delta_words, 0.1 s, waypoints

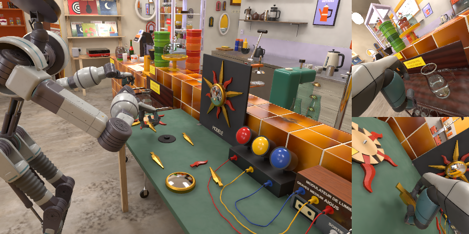R -132 652 1436, 24 91 -35, 89 -6 45, 12, tips 24 35 133, 26 80 135, 9 55 81. L -348 560 1992, 19 93 31, -41 36 -83, 18, tips 24 -31 133, 25 -85 135, 9 -54 93. Base. Camera 707, 1 38 93, 100 -2 0

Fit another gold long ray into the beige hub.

R right 10 down 10 away 60 tipaway 0 close 12t501502499i501495498m500501498 L right 1 up 1 tipaway 0 open 1t500500500i500500500m500500499 B500500500
